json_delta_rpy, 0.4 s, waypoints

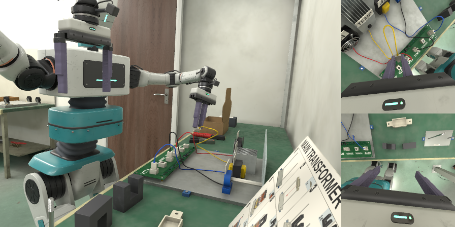R 304 -215 330, 0 0 -100, 0 -100 0, 128. L 381 339 156, 2 -34 -94, -43 -85 30, 20. Base. Camera 830 -628 364, -52 84 -15, 85 53 4

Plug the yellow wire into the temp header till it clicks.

{"right": {"position": {"x": 0.0, "y": 0.0, "z": 0.1}, "rotation": {"roll": -0.1, "pitch": -0.1, "yaw": 0.0}}, "left": {"position": {"x": -42.6, "y": 37.8, "z": 31.2}, "rotation": {"roll": -12.0, "pitch": -20.5, "yaw": -15.3}, "grip": 0.00}, "base": {"forward": -0.2, "left": 0.0, "turn_left": 0.0}}
